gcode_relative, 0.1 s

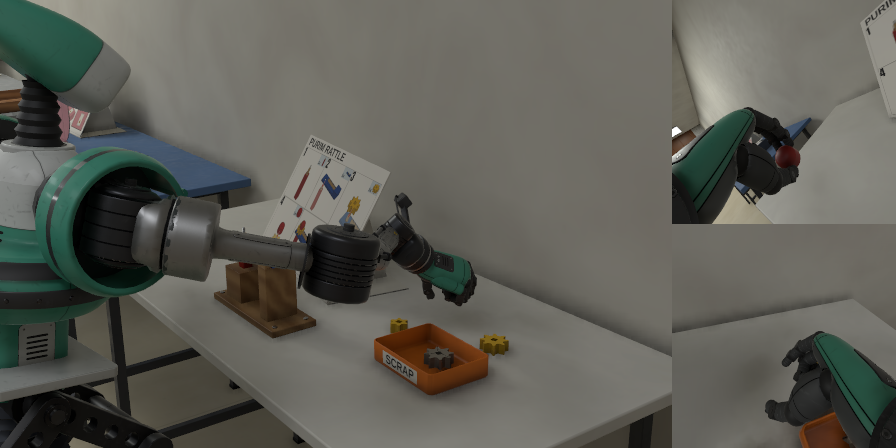R 716 -230 841, 41 36 -84, 67 -75 0, 34, tips 15 13 124, 15 80 125, 6 43 74, -10 40 66, -21 39 59. L 490 490 913, 58 36 -73, -62 -38 -68, 24, tips 15 -27 124, 25 -65 125, 6 -67 125, -10 -43 56, -22 -42 51. Base. Camera -504 -1218 1484, 65 69 -31, 72 -69 -2

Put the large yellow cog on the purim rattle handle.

T1 G91 G1 X-1.0 Y-8.7 Z1.9 A0.0 B0.0 C1.0 S36.5
T2 G91 G1 X0.0 Y0.0 Z0.0 A0.0 B0.0 C0.0 S9.0
